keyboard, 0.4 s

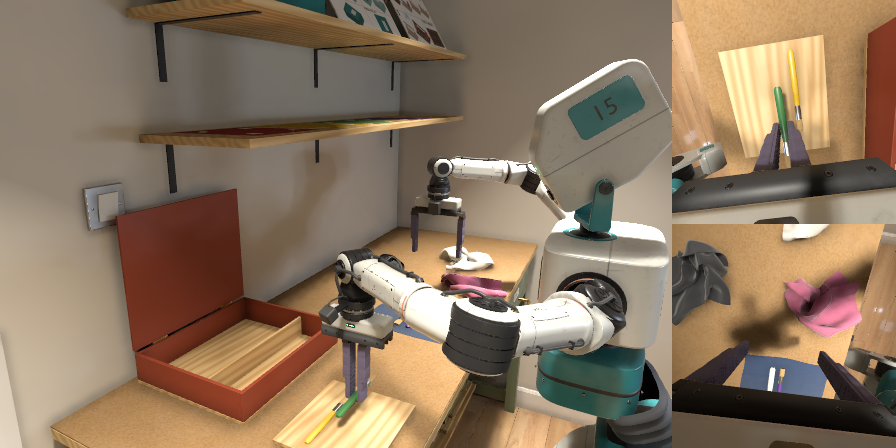R 307 449 1424, 1 100 0, 87 -1 -50, 128. L 36 549 831, 0 100 0, -87 0 49, 14. Base. Camera 596, 0 25 97, 100 1 0

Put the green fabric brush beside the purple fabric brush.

L> d26 r24 w61 x4
